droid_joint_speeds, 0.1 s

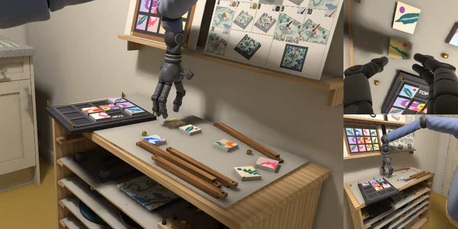R joints 109 30 -124 92 -65 16 -27, 836 -215 66, -2 0 -100, -100 5 2, 64, tips 0 -44 176, 15 43 178, -15 43 178. Torso joints 641. Base. Camera -245 -902 493, 80 50 -33, 55 -83 7

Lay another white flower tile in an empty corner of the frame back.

[-0.04, 0.09, 0.02, -0.05, 0.00, -0.04, 0.19, 0.58, 0.000, 0.000, 0.000, 0.000, 0.000, 0.000, 0.000, 0.000, 0.000, 0.001, 0.000, 0.000, 0.00]
